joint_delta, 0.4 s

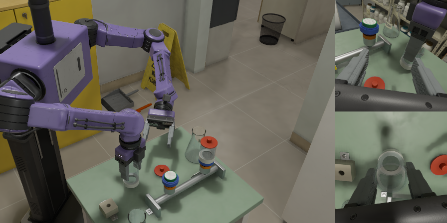R joints 135 45 35 118 91 72 -127, 443 -222 83, 0 -1 -100, 35 94 -1, 52. L joints 78 34 86 101 -42 -18 126, 497 -109 130, 13 -94 -30, -99 -14 0, 76. Torso joints 753. Base. Camera 744 -953 955, -19 76 -62, 96 28 4

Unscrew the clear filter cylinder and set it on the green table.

R463494494496481463526494 L499500501499500499500500 B500500500
